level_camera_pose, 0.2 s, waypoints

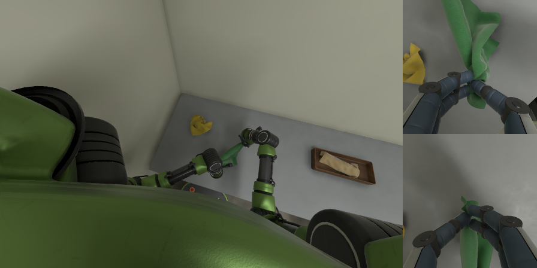R 261 845 330, 2 99 11, 67 6 -74, 0, tips 0 -7 146, 12 5 147, -12 4 147. L 88 846 194, 13 89 44, 21 41 -89, 0, tips 0 9 145, 12 -4 147, -12 -4 146. Base. Head 18 66. Camera 1804, 0 91 41, 100 0 0
R565711332502599511567506426000t500500500i500500500m500500500 L522711299513589544521541411000t500500500i500500500m500500500 B500500500 E500500

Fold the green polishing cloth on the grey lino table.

R566706333504599513563508423000t500509496i500492497m500493497 L520706303513589543530538413000t500492497i500507497m500506497
